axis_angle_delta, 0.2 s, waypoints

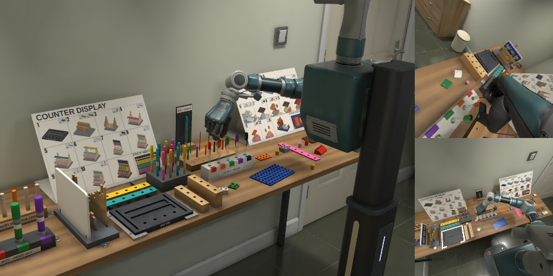R 489 79 144, 8 2 -100, -30 95 0, 5, tips 18 32 107, 18 61 108, 7 43 74, -10 41 66, -22 39 59. Base. Camera -709 1152 785, 71 -60 -37, -64 -77 4

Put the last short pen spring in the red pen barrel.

position: 1.3 0.6 1.0; gripper: 0.5; thumb: 0.0 0.0 0.0; index: 0.0 0.0 0.0; middle: 0.0 0.0 0.0; ring: 0.0 0.0 0.0; little: 0.1 0.0 -0.1
base: 0.0 0.0 0.0
